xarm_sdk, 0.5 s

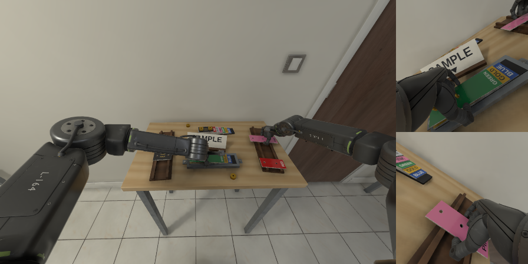R 656 -365 17, 2 15 -99, 99 -14 0, 33, tips 13 8 92, 13 71 92, 5 36 62, -8 33 56, -18 32 50. L 528 -56 26, 1 -21 -98, -100 1 -1, 28, tips 13 -12 91, 13 -68 91, 5 -38 54, -8 -35 49, -17 -32 45. Base. Camera 140 -4 506, 77 -2 -64, -2 -100 0
right.set_servo_cartesian([656.3, -365.3, 17.2, -180.0, -8.8, 82.2])
right.set_gripper_position(346)
right.move_thumb(13.3, 8.1, 92.0)
right.move_index(12.5, 70.6, 91.8)
right.move_middle(5.0, 36.4, 62.4)
right.move_ring(-8.5, 33.5, 55.8)
right.move_little(-18.0, 32.5, 50.2)
left.set_servo_cartesian([527.8, -55.6, 26.3, -179.5, -12.1, -90.6])
left.set_gripper_position(299)
left.move_thumb(13.1, -12.0, 91.0)
left.move_index(13.3, -68.3, 91.3)
left.move_middle(5.0, -37.6, 54.5)
left.move_ring(-8.3, -34.9, 49.1)
left.move_little(-17.1, -31.9, 45.1)
base.move(0.0, 0.0, 0.0)

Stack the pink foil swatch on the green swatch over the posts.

right.set_gripper_position(288)
right.move_thumb(13.3, 12.1, 91.3)
right.move_index(13.3, 66.5, 91.4)
right.move_middle(5.0, 36.4, 61.0)
right.move_ring(-8.5, 33.5, 54.3)
right.move_little(-17.4, 32.5, 49.3)
left.set_servo_cartesian([527.8, -55.6, 26.6, -179.5, -12.1, -90.6])
left.set_gripper_position(333)
left.move_thumb(12.1, -10.2, 91.1)
left.move_index(13.2, -70.5, 92.5)
left.move_middle(5.0, -37.7, 54.5)
left.move_ring(-8.9, -34.2, 49.2)
left.move_little(-17.3, -32.7, 45.8)
base.move(0.1, 0.1, 0.0)
